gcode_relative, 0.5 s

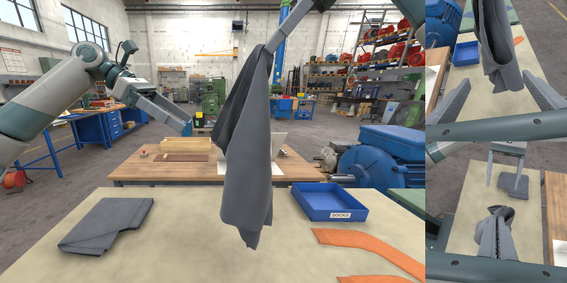R 580 -132 683, 0 61 -79, 100 -1 0, 3. L 597 80 507, -1 -82 -57, -100 1 0, 102. Base. Head 0 19. Camera 150 0 605, 94 0 -33, 0 -100 0

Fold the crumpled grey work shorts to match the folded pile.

T1 G91 G1 X0.0 Y0.0 Z0.0 A0.0 B0.0 C0.0 S0.0
